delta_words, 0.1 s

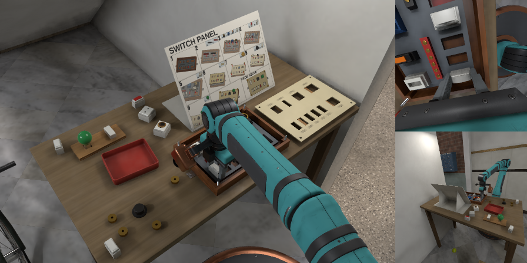R 71 833 638, 0 100 1, 63 0 -78, 43. Base. Camera 1710, 1 72 69, 100 -2 0

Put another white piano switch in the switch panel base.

R right 0 tipaway 0 open 14 B500500500
